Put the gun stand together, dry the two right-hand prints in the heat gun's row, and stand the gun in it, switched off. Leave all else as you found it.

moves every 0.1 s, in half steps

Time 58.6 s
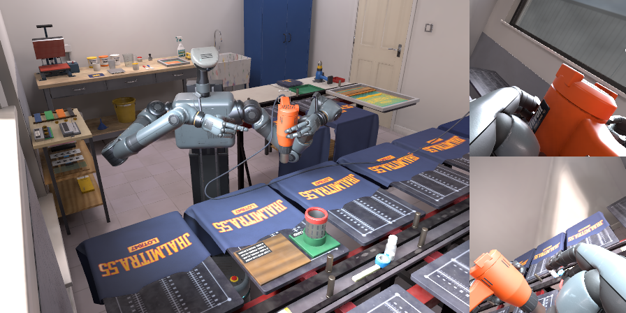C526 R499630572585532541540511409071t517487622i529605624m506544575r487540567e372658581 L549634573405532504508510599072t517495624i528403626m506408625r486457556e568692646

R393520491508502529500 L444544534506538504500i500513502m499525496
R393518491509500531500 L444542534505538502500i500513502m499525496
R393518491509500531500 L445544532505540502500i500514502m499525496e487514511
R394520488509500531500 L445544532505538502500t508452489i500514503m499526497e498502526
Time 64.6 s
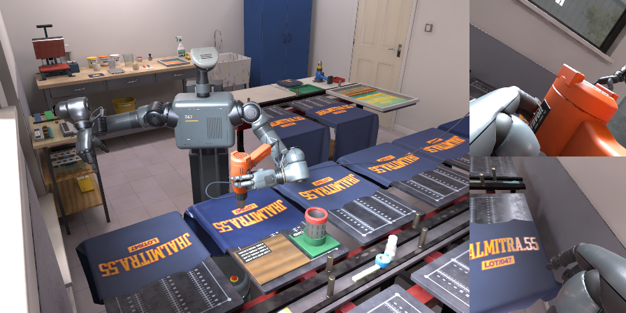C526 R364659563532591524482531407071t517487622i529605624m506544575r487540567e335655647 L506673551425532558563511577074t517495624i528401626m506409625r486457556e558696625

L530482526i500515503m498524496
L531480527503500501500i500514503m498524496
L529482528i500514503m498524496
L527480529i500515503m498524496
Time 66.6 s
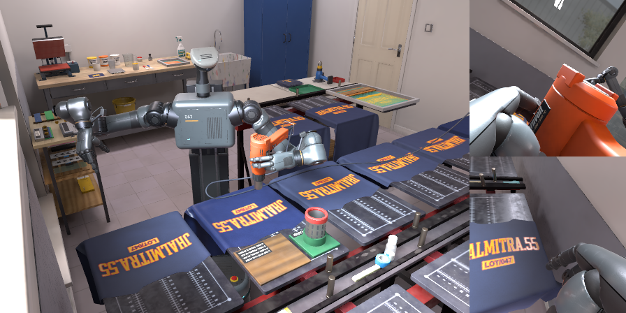C526 R364659563532591524482531407071t517487622i529605624m506544575r487540567e335655647 L524663569425530558564511576074t517495624i528400626m506409625r486457556e565695638

Li501514503m498524496
Li501514503m498524496
L508498504i501514503m498524496
L527502510i501514503m498524496e516486516
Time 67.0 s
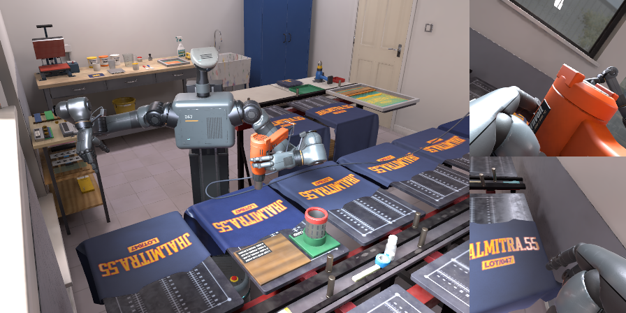C526 R364659563532591524482531407071t517487622i529605624m506544575r487540567e335655647 L525663570425530558564511576074t517495624i528401626m506409625r486457556e565694638

L542504517501498497500i501514503m498524496e524480528
L548506522501494497500i501514503m498524496e521486535
L548506522501490497500i501514503m498524496e511494537
L546508522501486497500i501514503m498524496e502498537
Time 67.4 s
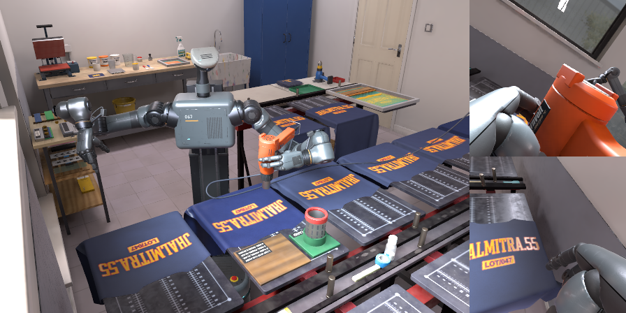C526 R364659563532591524482531407071t517487622i529605624m506544575r487540567e335655647 L534665573422531555560511579074t517495624i528401626m506409625r486457556e569692645

L544510523501484497500i501514503m498524496e499500540
L544512523501484497500i501514503m498524496e499502539
L546512522501486497500i501514503m498524496e500500536
L546514522501486497500i501514503m498524496e497500535
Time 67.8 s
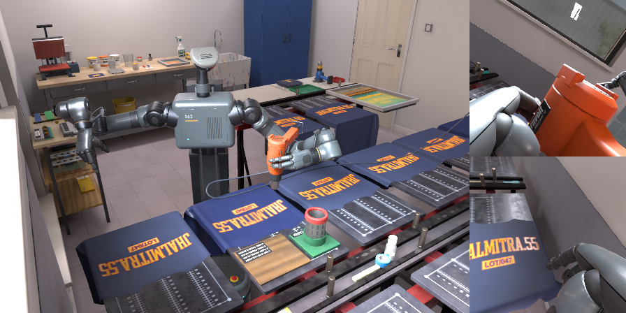C526 R364659563532591524482531407071t517487622i529605624m506544575r487540567e335655647 L542667577417531546551511585074t517495624i528401626m506409625r486457556e568693653

L542514524501486497500i501514503m498524496e495500535
L537512527501486497500i501514502m498524496e497496541
L534510531502488499500i501514502m498524496e504486549
L530510532502488499500i501514503m498524496e505482551
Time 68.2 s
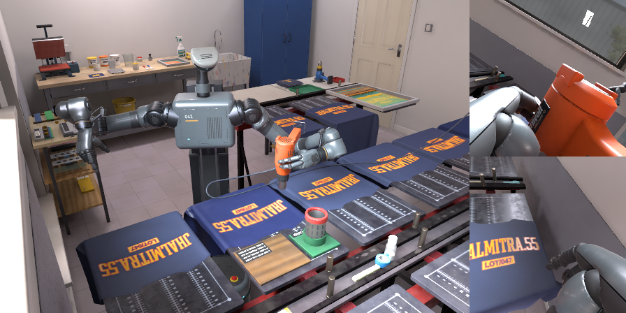C526 R364659563532591524482531407071t517487622i529605624m506544575r487540567e335655647 L551671582412532536541511591073t518495624i528402626m506409625r486457556e567692662

L526508533502488499500i501513503m498525496e497488547
L520506533502490499500i501513503m498526496e489496542
L516504535502492499500i501515503m498525496e485500537
L511502537502492499500i501515503m498525496e483500538
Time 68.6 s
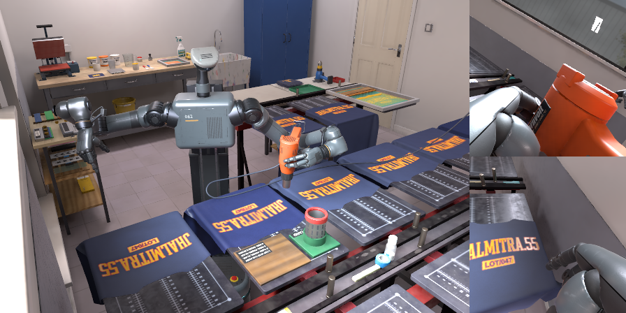C526 R364659563532591524482531407071t517487622i529605624m506544575r487540567e335655647 L557673589409532527532511594074t518495624i528400626m506408625r486457556e565691671

L507500538504494501500i501514503m498525496e483498538
L502500537504494501500i501514503m498525496e483498536
L499500534i501514503m498525496e484498533
L494498532504498501500i501515503m498525496e485498531
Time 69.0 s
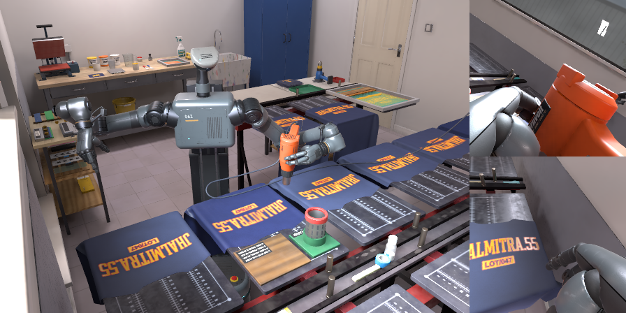C526 R364659563532591524482531407071t517487622i529605624m506544575r487540567e335655647 L557674597408531523527510596074t518495624i528400625m506408625r486457556e561691679

L486496528i501515503m498525496e484498527
L481496524504502501500i501514503m498525496e484500522
L474498517504506501500i501514503m498525496e489500517
L468498511504508501500i501514503m498525496e491500511
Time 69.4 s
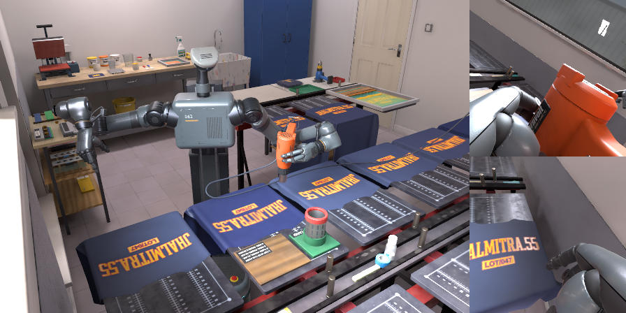C526 R364659563532591524482531407071t517487622i529605624m506544575r487540567e335655647 L554674602408530523527509596074t517495624i528400625m506408625r486457556e558691684

L461498505503510501500i501514503m498525496e496500506
R500500500 L457498498503514501500i501514503m498525496e500502500
L452496491504516501500i501514503m498525496e506502494
L449496486504518501500i501514503m498525496e506504487
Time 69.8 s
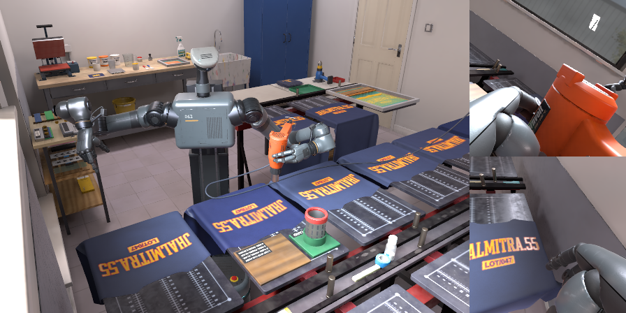C526 R364659563532591524482531407071t517487622i529605624m506544575r487540567e335655647 L545674602410529533536508593074t517495624i528400625m506408625r486457556e557692683

L448498484503518501500i501514503m498525496e507506483
L447498480503518501500i501514503m498525496e509508478
L446498479503518501500i501514503m498525496e512506475
L448498478503518501500i501514503m498525496e513506470
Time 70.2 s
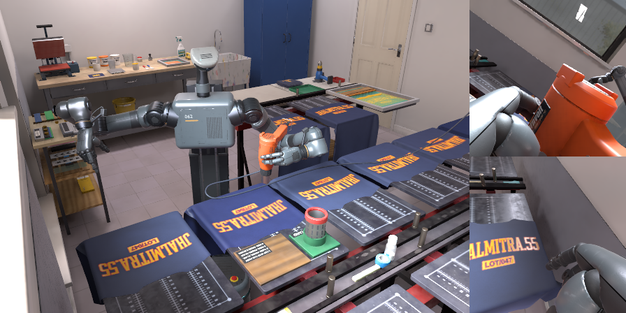C526 R364659563532591524482531407071t517487622i529605624m506544575r487540567e335654647 L533674599415527545549508587074t517495624i528400625m506408625r486457556e559693678

L452498477503518501500i501514503m498525496e514506468
L453496474503516501500i501514503m498525496e517506462
L453492474503516501500i501514503m498525496e515506459
L453490474502516499500i501514503m498525496e514506455
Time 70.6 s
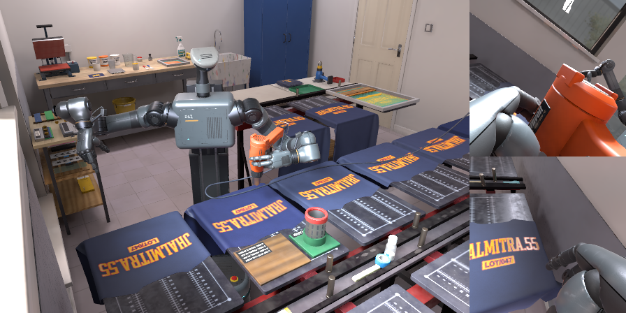C526 R364659563532591524482531407071t517487622i529605624m506544575r487540567e335655647 L523674594421525556559508580074t517495624i528400625m506408625r486457556e561695670

L452488472502512499500i501514503m498525496e512504456
L454486471500506500500i501514503m498525496e508504463
L455482473i501514503m498525496e506504468
L456480471t508452489i501514503m498525496e505502466
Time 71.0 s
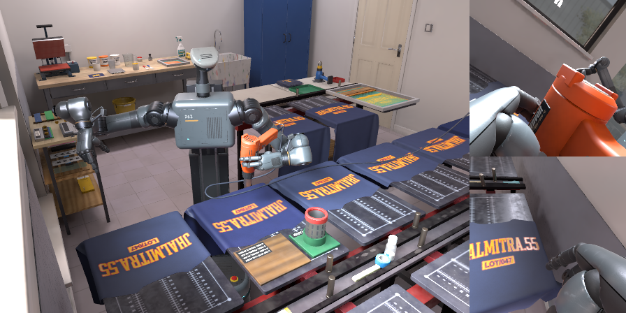C526 R364659563532591524482531407071t517487622i529605624m506544575r487540567e335655647 L513671588425525561564509576074t517495624i528400625m506408625r486457556e563696661

L457478466i501514503m498525496
L455474461i501514503m498525496
L455474456i501514503m498525496
L456472452499498498500i501514503m498525496
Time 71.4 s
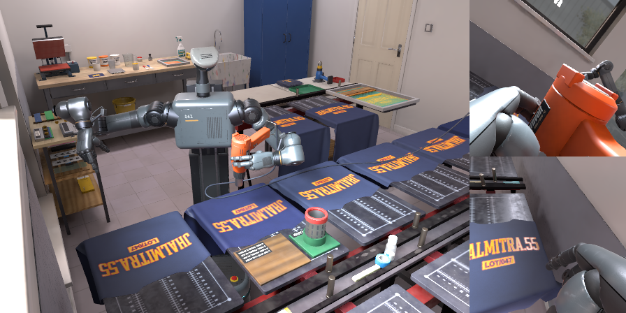C526 R364659563532591524482531407071t517487622i529605624m506544575r487540567e335654647 L504666580425525561564509576074t517495624i528400625m506408625r486457556e564696650

L456472447499498496500i501514503m498525496
L458472445i501514503m498525496
L461472444499500498500i501514503m498525496
L464474445i501514503m498525496
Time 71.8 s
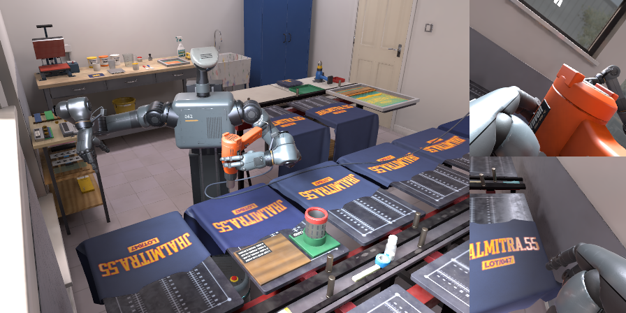C526 R364659563532591524482531407071t517487622i529605624m506544575r487540567e335654647 L495662570425527560564509576074t517495624i528400625m506408625r486457556e564694635

L469476447499498498500i501514503m498525496
L475480452497496497500i501514503m498525496
L478482455i501514503m498525496
L481484458499498498500i501514503m498525496
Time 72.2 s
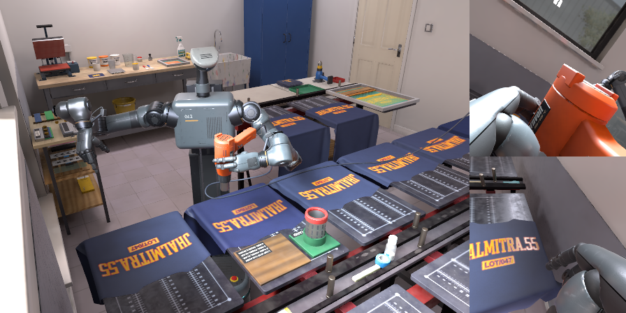C526 R364659563532591524482531407071t517487622i529605624m506544575r487540567e335654647 L488657558425529559564510576074t517495624i528400625m506408625r486457556e563692623

L486484458499498498500i501514503m498525496
L488486460i501514503m498525496
L490490470499498498500i501514503m498525496
L495494487499498498500i501514503m498525496
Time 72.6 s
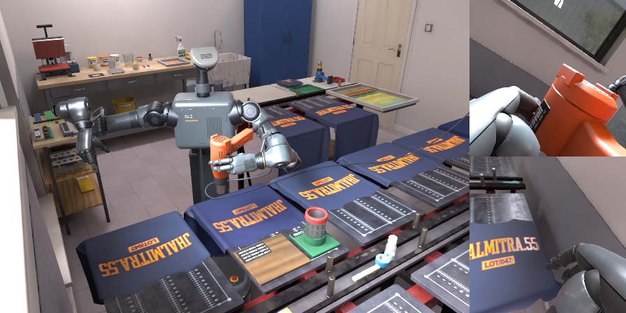C526 R364659563532591524482531407071t517487622i529605624m506544575r487540567e335654647 L485655549425530558563510577074t517495624i528400625m506408625r486457556e560689615

Li501514503m498525496
Li501514503m498525496
L501496502i501514503m498525496
L509500501i501514503m498525496
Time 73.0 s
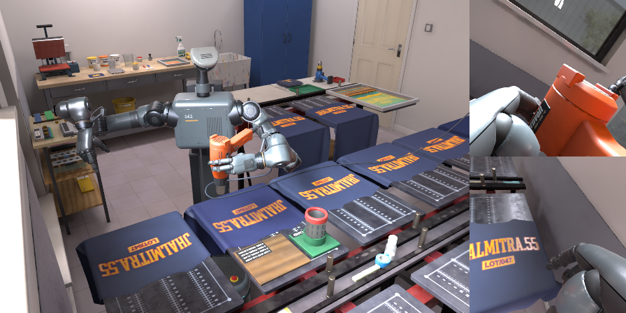C526 R364659563532591524482531407071t517487622i529605624m506544575r487540567e335654647 L485655549424531558563511577074t517495624i528400625m506408625r486457556e560689615

L525506500501500497500i501514503m498525496
L539512501i501514503m498525496
L546512503i501514503m498525496
L547514507502502499500i501514503m498525496
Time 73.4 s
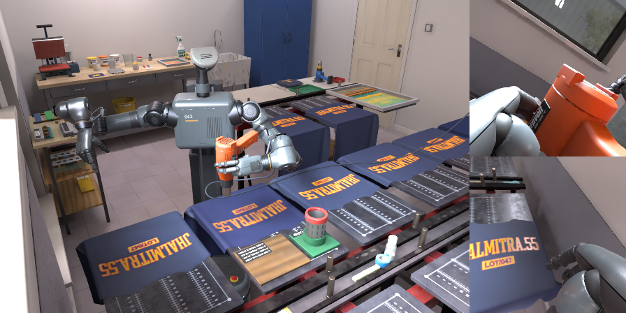C526 R364659563532591524482531407071t517487622i529605624m506544575r487540567e335654647 L492657549424531557563511577074t517495624i528400625m506408625r486457556e562689618

L545516508i501514503m498525496
L544520510499502498500i501514503m498525496
L546522511i501514503m498525496
L546524516i501514503m498525496
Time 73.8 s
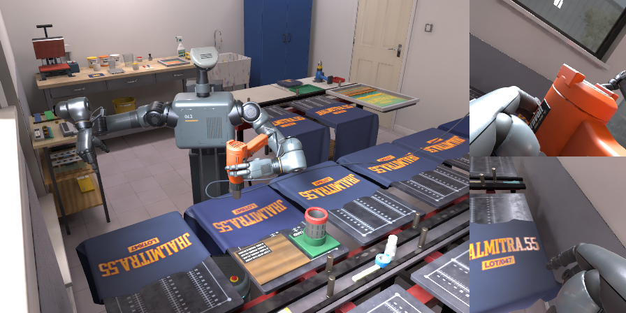C526 R364659563533591524482531407071t517487622i529605624m506544575r487540567e335654647 L502662551425532558564511576074t517495624i528400625m506408625r486457556e564690622

L547524520i501514503m498525496
L546524522i501514503m498525496
L546524522i501514503m498525496
L544524523i501514503m498525496
